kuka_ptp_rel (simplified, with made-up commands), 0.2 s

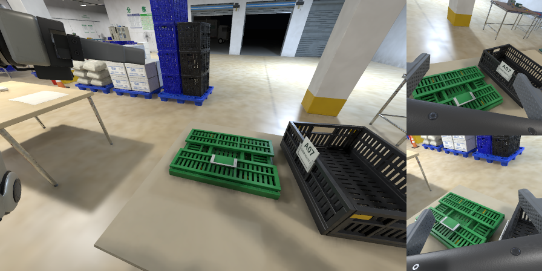R joints 12 65 42 133 -83 71 2, 376 -287 406, 82 52 -24, 56 -82 12, 110. L joints 49 49 10 135 -94 81 20, 385 194 427, 72 -66 -20, -67 -74 4, 110. Torso joints 386. Base. Head 9 36. Camera 127 14 455, 80 13 -58, 16 -99 0

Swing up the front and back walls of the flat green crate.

R: PTP_REL {A1 0.07, A2 0.17, A3 -0.08, A4 0.19, A5 -0.05, A6 -0.12, A7 0.28}
L: PTP_REL {A1 -0.29, A2 0.04, A3 0.47, A4 0.04, A5 0.24, A6 0.07, A7 -0.13}
SET_base({forward 11.3, left 0.1, turn_left -3.91})
